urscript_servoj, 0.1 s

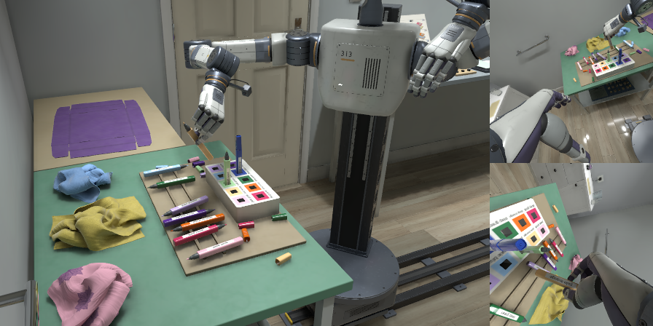R joints 81 67 -75 114 56 -63 -6, 593 -321 993, 40 -45 -80, 70 71 -5, 4, tips 15 34 124, 16 61 125, 7 45 64, -10 42 58, -22 41 52. L joints -9 125 36 117 132 -61 18, 412 212 1163, -19 -9 -98, -87 47 12, 96, tips 15 12 123, 21 -106 124, 4 -106 125, -13 -107 122, -28 -104 102. Torso joints 636. Base. Camera 1511 245 1456, -81 -38 -45, -42 91 0
servoj([1.4212, 1.1742, -1.3065, 1.9945, 0.9811, -1.0932, -0.1115]) # right
rq_move(244) # right
set_thumb([0.015, 0.034, 0.124]) # right
set_index([0.016, 0.061, 0.125]) # right
set_middle([0.007, 0.045, 0.064]) # right
set_ring([-0.010, 0.042, 0.058]) # right
set_little([-0.022, 0.041, 0.052]) # right
servoj([-0.1577, 2.1846, 0.6241, 2.0480, 2.3071, -1.0725, 0.3110]) # left
rq_move(0) # left
set_thumb([0.015, 0.012, 0.123]) # left
set_index([0.021, -0.106, 0.124]) # left
set_middle([0.004, -0.106, 0.125]) # left
set_ring([-0.013, -0.107, 0.122]) # left
set_little([-0.028, -0.104, 0.102]) # left
set_torso([0.636])
set_base([0.000, 0.000, 0.0000])

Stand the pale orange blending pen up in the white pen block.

servoj([1.4309, 1.1106, -1.3099, 2.0861, 0.7695, -1.1689, -0.0198]) # right
rq_move(255) # right
set_thumb([0.015, 0.040, 0.122]) # right
set_index([0.016, 0.056, 0.124]) # right
set_ring([-0.011, 0.042, 0.057]) # right
set_little([-0.021, 0.041, 0.053]) # right
set_base([0.000, 0.000, 0.0003])
